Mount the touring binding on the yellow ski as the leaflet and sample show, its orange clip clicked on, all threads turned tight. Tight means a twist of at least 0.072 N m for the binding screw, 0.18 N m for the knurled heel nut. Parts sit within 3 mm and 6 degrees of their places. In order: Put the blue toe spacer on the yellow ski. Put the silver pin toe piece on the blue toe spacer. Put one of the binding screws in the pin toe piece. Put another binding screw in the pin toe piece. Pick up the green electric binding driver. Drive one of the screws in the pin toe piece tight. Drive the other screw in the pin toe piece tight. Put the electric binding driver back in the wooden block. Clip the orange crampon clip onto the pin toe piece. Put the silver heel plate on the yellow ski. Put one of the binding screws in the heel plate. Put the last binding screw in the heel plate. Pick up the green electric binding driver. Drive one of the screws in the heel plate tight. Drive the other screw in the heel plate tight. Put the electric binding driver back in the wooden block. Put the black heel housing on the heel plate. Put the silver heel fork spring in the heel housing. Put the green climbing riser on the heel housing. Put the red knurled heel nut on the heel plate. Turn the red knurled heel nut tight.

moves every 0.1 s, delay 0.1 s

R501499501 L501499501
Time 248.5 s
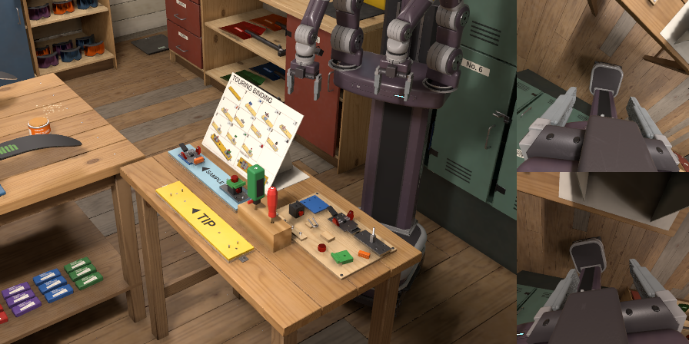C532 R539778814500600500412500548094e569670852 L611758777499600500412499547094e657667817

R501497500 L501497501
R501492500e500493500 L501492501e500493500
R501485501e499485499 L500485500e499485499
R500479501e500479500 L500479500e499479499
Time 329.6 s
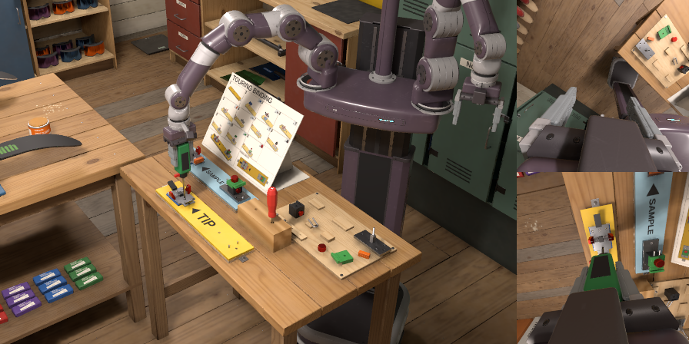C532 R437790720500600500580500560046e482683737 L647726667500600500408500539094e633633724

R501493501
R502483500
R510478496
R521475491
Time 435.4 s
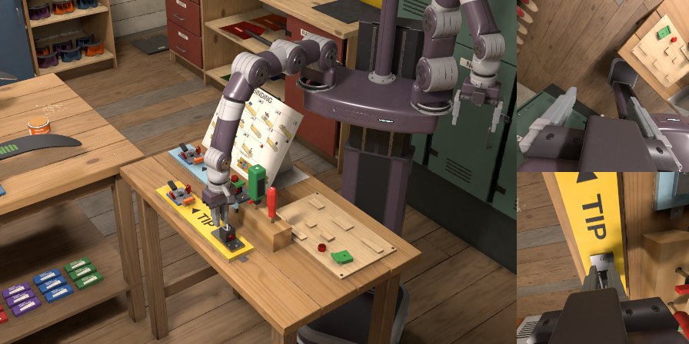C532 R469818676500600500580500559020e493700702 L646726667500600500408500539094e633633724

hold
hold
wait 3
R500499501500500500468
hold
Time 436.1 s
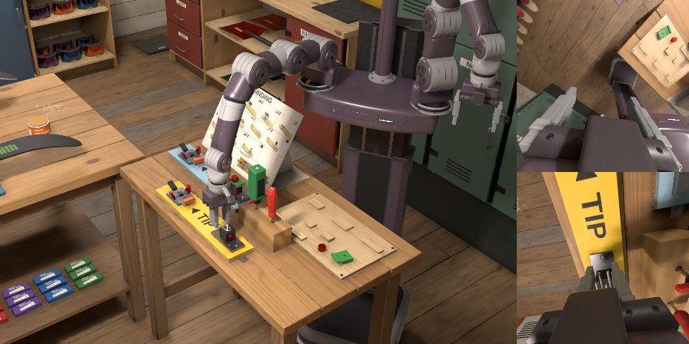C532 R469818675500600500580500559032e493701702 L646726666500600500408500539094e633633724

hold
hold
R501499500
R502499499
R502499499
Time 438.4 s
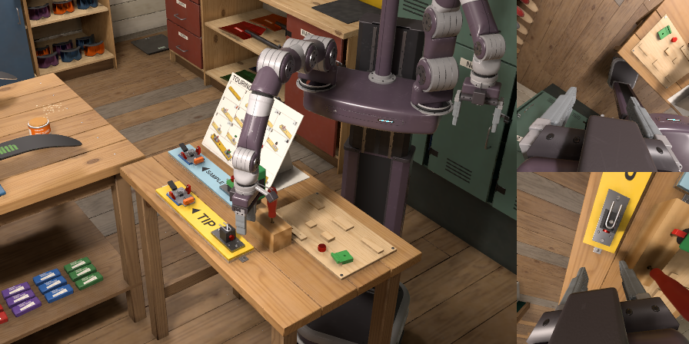C532 R492804652499600501534500594059e512693691 L647726666500600500408500539094e633633724

R553507487500481499500
R553510493500483499500
R553512498500484499500
R554513501499485500500
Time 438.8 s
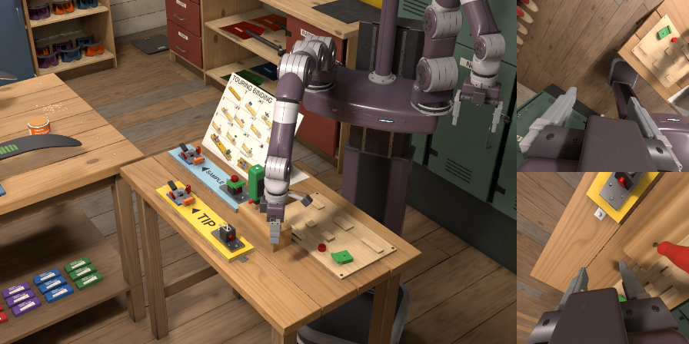C532 R514806645499600501506500600059e526694686 L647726666500600500408500539094e633633724

R554514504499486500500
R553515505500486499500
R552516505500487499500
R552516506500487499500
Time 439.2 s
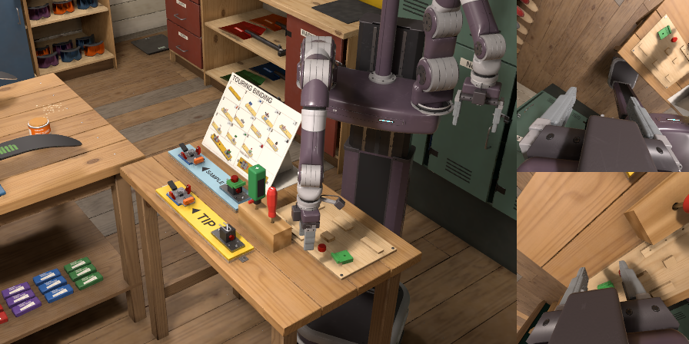C532 R536812645499600500484500599059e540696683 L647726666500600500408500539094e633633724

R551516507500487499500
R545515507500488499500
R536514506499490499500
R522509504499494499500
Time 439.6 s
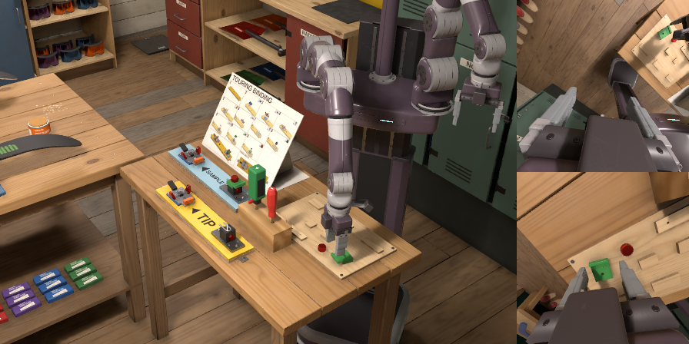C532 R557820647499600501466499594059e554702683 L647726666500600500408500539094e633633724

R509505503500497500500
R502501501
R500500501
hold
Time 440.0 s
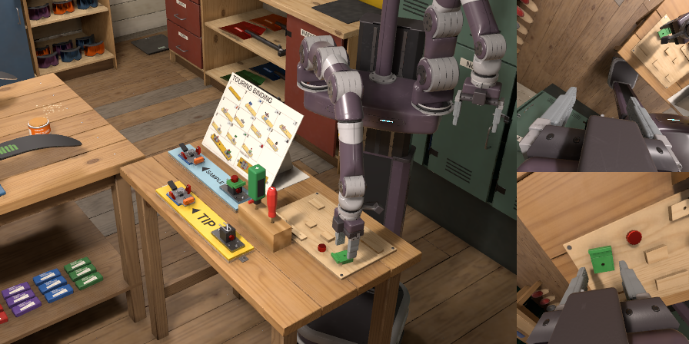C532 R564822648499600500460500592059e559705683 L647726666500600500408500539094e633633724

hold
hold
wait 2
R498499501
hold
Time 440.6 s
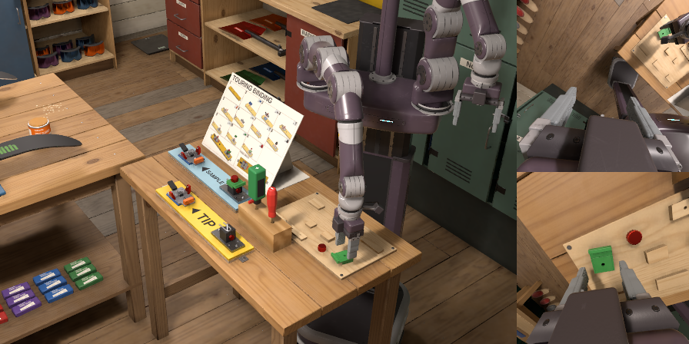C532 R564822648499600500460500592059e559705683 L647726666500600500408500539094e633633724

hold
hold
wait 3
R499506501
R499513502
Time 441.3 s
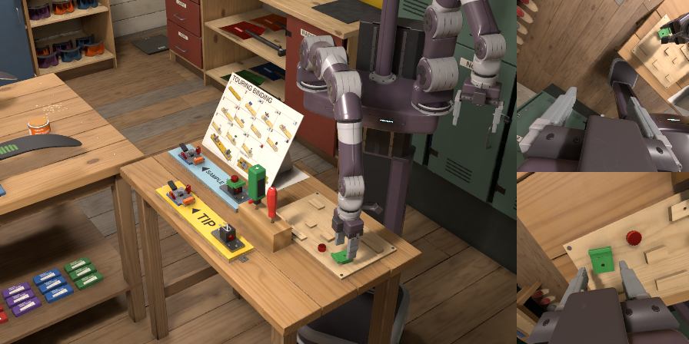C532 R563823648499600500460500592059e558705683 L647726666500600500408500539094e633633724

R499516502
R499514501
R499509501
hold
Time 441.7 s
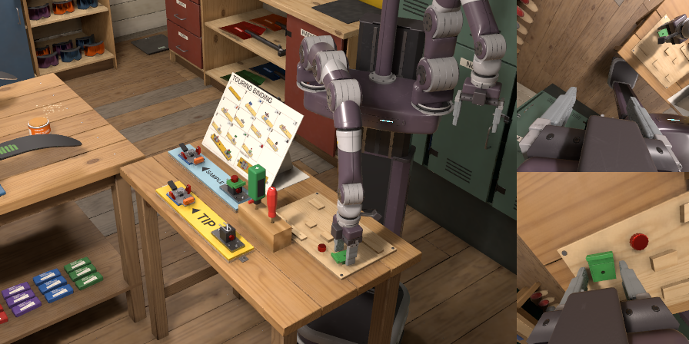C532 R563829648499600500460499592059e558711682 L647726666500600500408500539094e633633724

R500500501
R500500502500500499460
R500499501500500499460
R499499501500500500460
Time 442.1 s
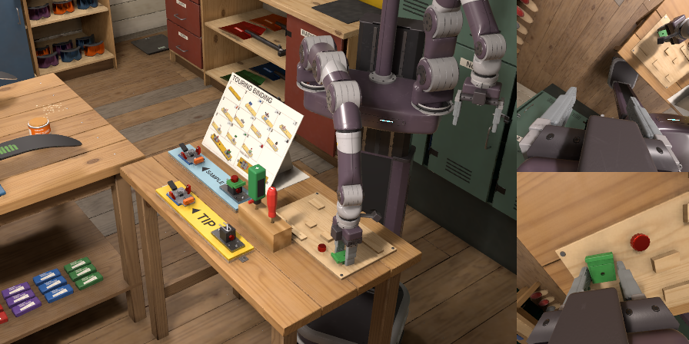C532 R563830648500600500460500592042e558712682 L647726666500600500408500539094e633633724

R499499501499500500490
R500499501499500500490
R500499501500500500490
hold
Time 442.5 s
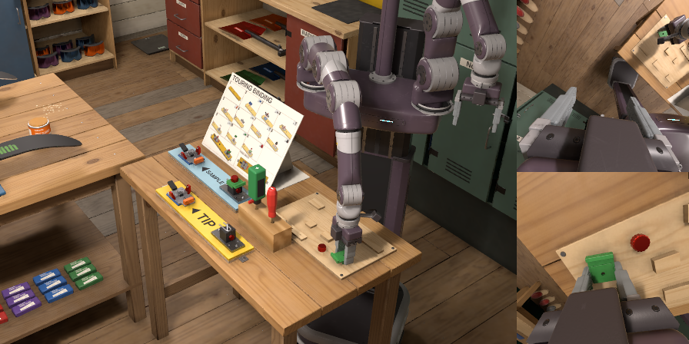C532 R563830648500600500460500592042e558711682 L647726666500600500408500539094e633633724

hold
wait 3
R499482502
R497467502500499500500
R488468501500493500500
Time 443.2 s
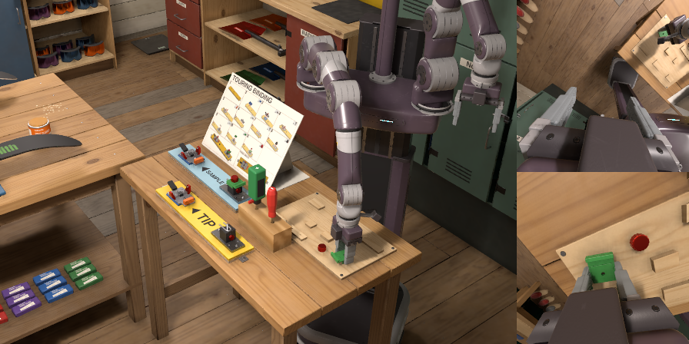C532 R563828648500600500460500592042e558709682 L647726666500600500408500539094e633633724

R476478500500485500500
R462481500500477500500
R452479500500472500500
R447478501500470500500
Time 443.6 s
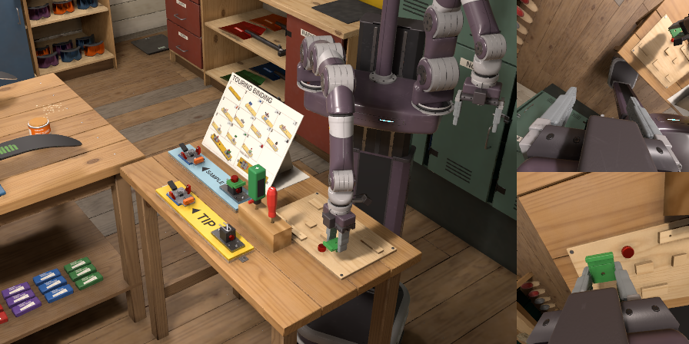C532 R554817648500600499443501582042e552699683 L647726666500600500408500539094e633633724

R447478502501471501500
R448477503501472501500
R448477504500472501500
R448478506500473501500
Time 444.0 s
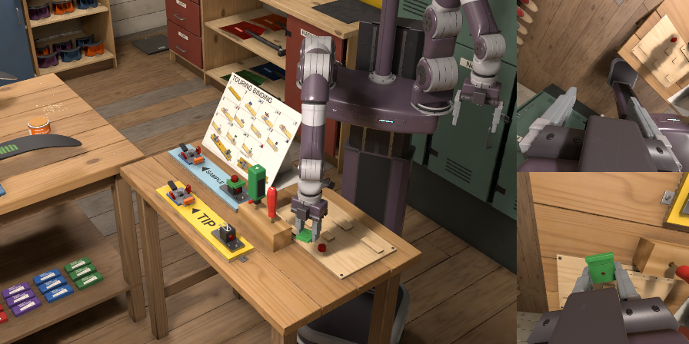C532 R532808648501600500414501551042e537691685 L647726666500600500408500539094e633633724

R447478508500474501500
R447480510500475501500
R447484512500474501500
R446491515500470501500
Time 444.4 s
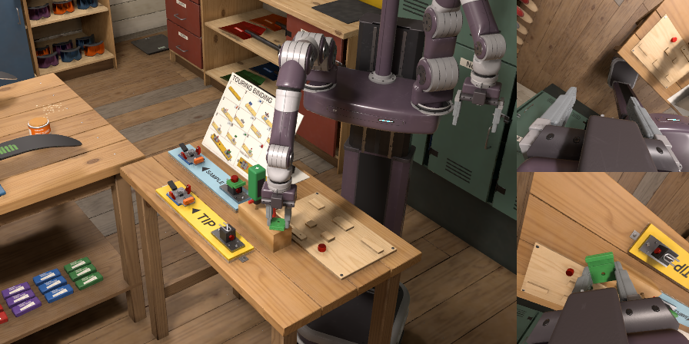C532 R511799651501600499401501515042e523685690 L647726666500600500408500539094e633633724

R447500518500467501500
R450511520500465501500
R455521520500465501500
R466527517500471501500
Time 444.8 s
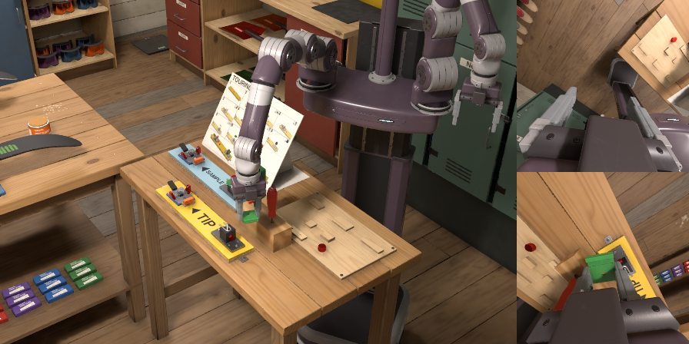C532 R489799658501600499405501469042e509686695 L647726666500600500408500539094e633633724

R477529512500480501500
R489521507500489501500
R497511503
hold
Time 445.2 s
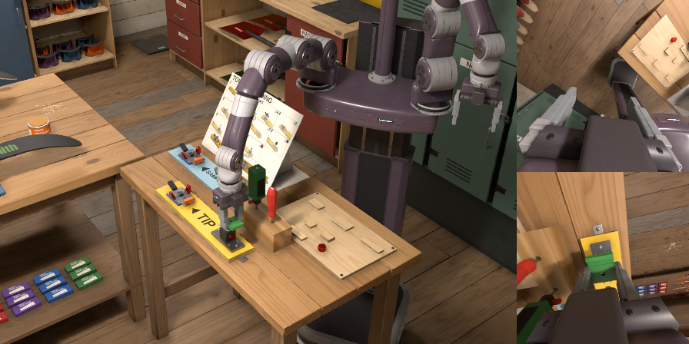C532 R478810663501600500419500441042e502696697 L646726666500600500408500539094e633633724

hold
hold
hold
hold
hold
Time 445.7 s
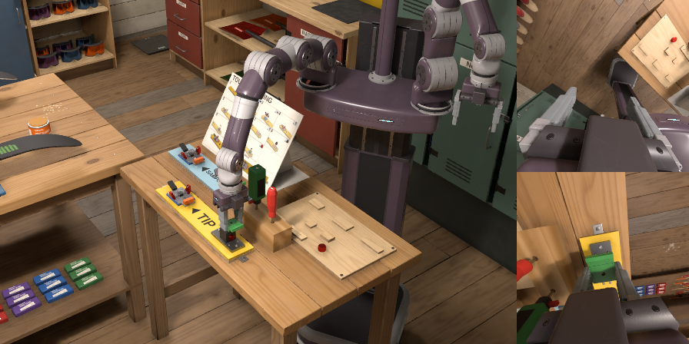C532 R478811663500600500419500441042e502697697 L646726666500600500408500539094e633633724

hold
R502499500
hold
hold
hold
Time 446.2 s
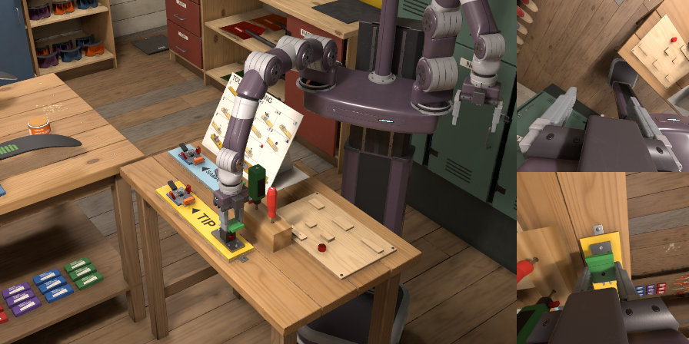C532 R478811663500600500419500441042e502697697 L646726666500600500408500539094e633633724

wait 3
R499500502
R498500504
R497500505500499500500
R497500506
R497501506
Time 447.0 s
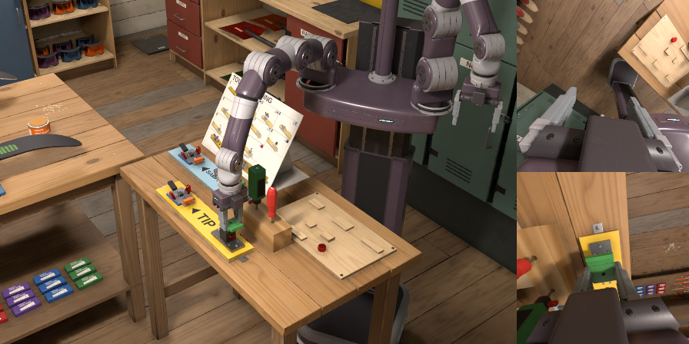C532 R477811664500600500419500441042e501697697 L646726666500600500408500539094e633633724

R497501506
R497500506
R498500505
R498500505
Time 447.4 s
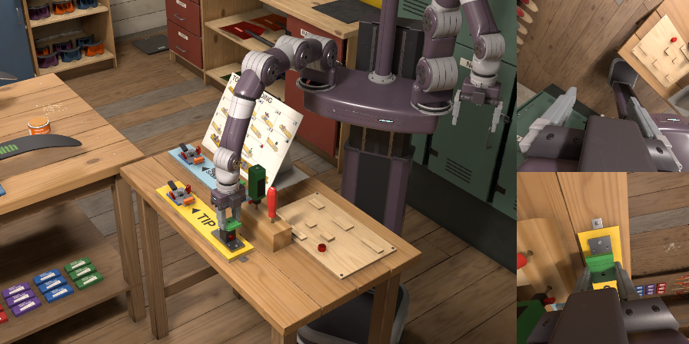C532 R476812666500600500420500440042e500697698 L646726666500600500408500539094e633633724

R497500506
R497501504500499500500
R499503502
R500504501
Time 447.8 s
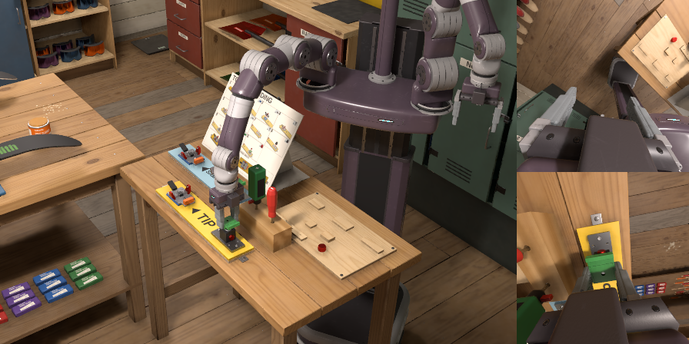C532 R475812668500600500420500440042e499697699 L646726666500600500408500539094e633633724

R500504501
R500504501
R501504500
R501504500
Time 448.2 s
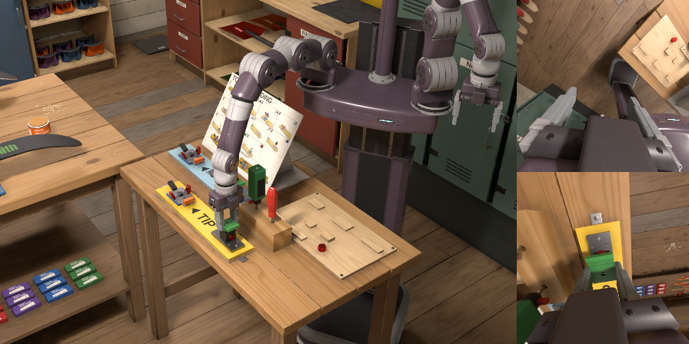C532 R475814668500600500420500440042e499699699 L646726666500600500408500539094e633633724

R501504501
R500504501
R500504501
R500504501
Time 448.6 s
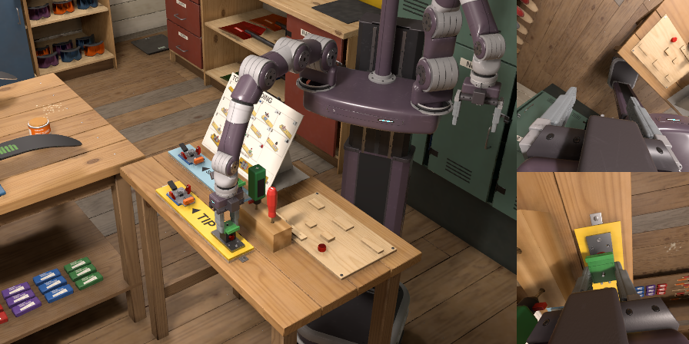C532 R475817668500600500420500440042e498701698 L646726666500600500408500539094e633633724

R501504501
R501503501
hold
hold
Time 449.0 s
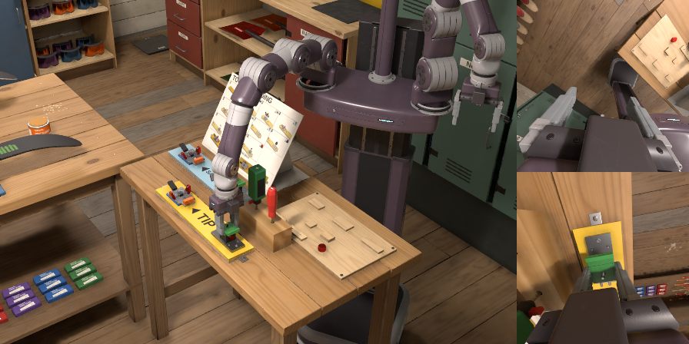C532 R475818668500600500420500440042e498703698 L646726667500600500408500539094e633633724

hold
R501500501500500500512
R501499501
hold
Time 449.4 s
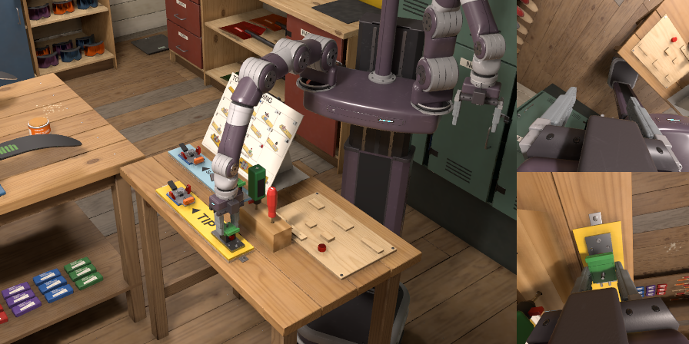C532 R475818668500600500420500440054e498703698 L646726666500600500408500539094e633633724

hold
hold
hold
hold
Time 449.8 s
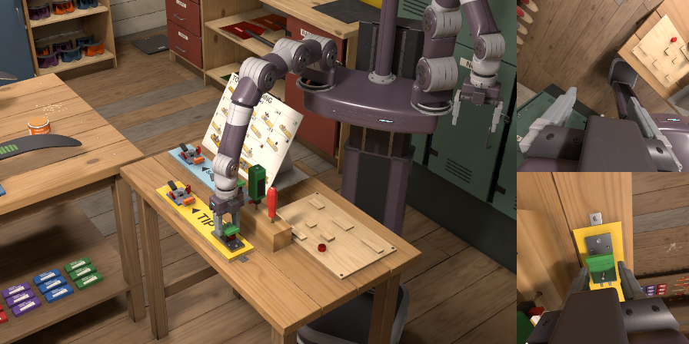C532 R475818668500600500420500440054e498702698 L646726667500600500408500539094e633633724

R500487501
R501475499500501500500
R508476492500502500500
R516484484500504500500
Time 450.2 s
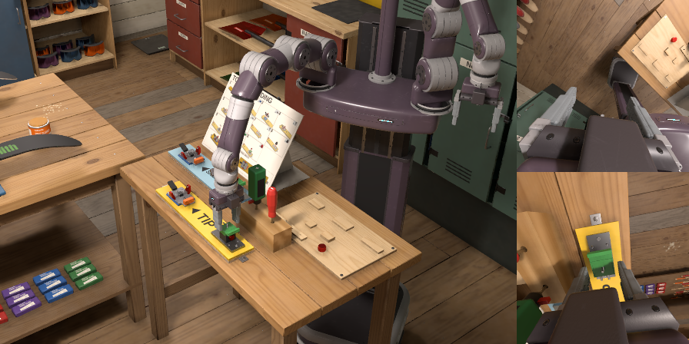C532 R475812667500600500420500441054e499698699 L646726666500600500408500539094e633633724

R526488474500506500500
R533488468500508500487
R539488467500509500500
R542488471500509499500
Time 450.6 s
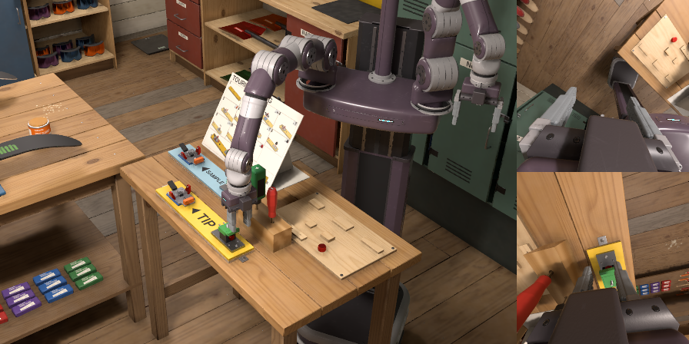C532 R486807656499600500414500448041e507695694 L646726666500600500408500539094e633633724

R546489478500509499500
R548490485499509500500
R551492494500508500500
R551495502500508499500
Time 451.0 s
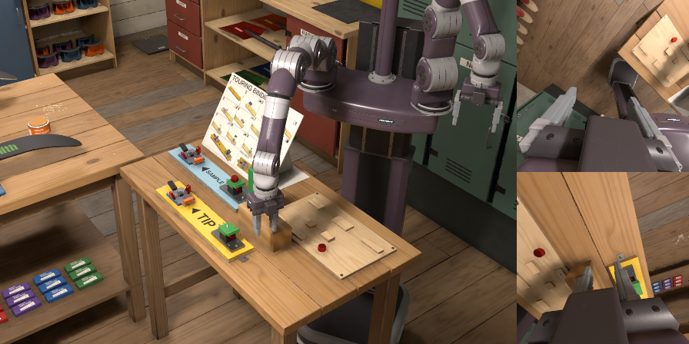C532 R506803647499600500408499460041e519692689 L647726666500600500408500539094e633633724

R551499510500508499500
R550505516500508499500
R547511518500508499500
R545518519500509499500
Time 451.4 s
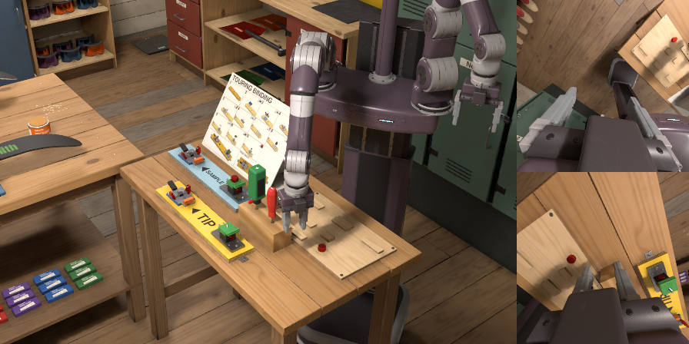C532 R527804650500600500404500471041e532687687 L647726666500600500408500539094e633633724

R541525518500510500500
R536530517500510500500
R527532514500508499500
R518529509499506499500
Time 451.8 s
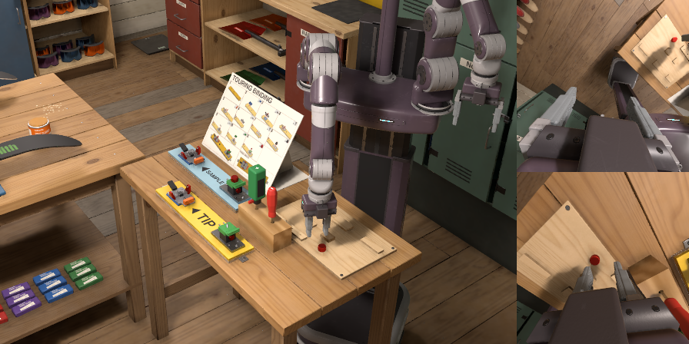C532 R544815657499600501401499485041e544692685 L647726666500600500408500539094e633633724

R509520505
R503510503
R500503501
hold
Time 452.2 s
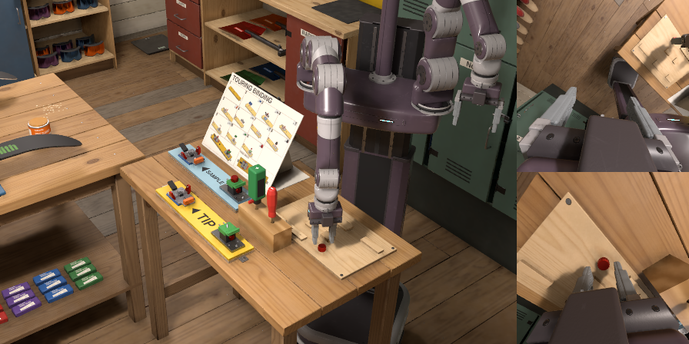C532 R547822659500600500401500489041e547700684 L647726666500600500408500539094e633633724

R499499501500501500500
hold
hold
hold
hold
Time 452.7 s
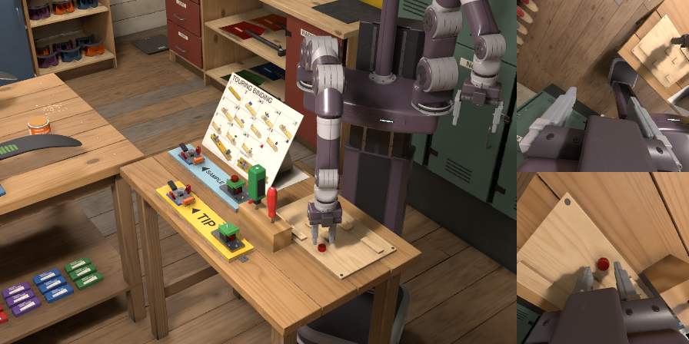C532 R547822659500600500401500490041e547700684 L647726666500600500408500539094e633633724

hold
hold
hold
R499499501
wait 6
R500506502
R500512502
R500514502
